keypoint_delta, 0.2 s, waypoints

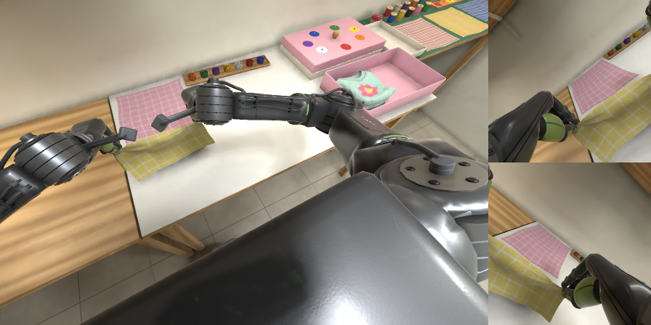R -136 426 389, -11 98 19, -45 -22 86, 0, tips 15 39 124, 22 49 125, 5 47 125, -12 47 122, -28 49 109. L -337 425 286, -10 98 18, 42 21 -88, 0, tips 15 -40 125, 23 -50 125, 4 -48 126, -13 -47 122, -28 -49 109. Base. Head -27 60. Camera 569, 0 87 49, 100 0 0

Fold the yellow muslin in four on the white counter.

R494492513497499504497498504t502517494i498491496m500495498r500500500l500500500 L493493511501500501497497509t502479492i497511496m500505497r500500500l500500500 B500500500
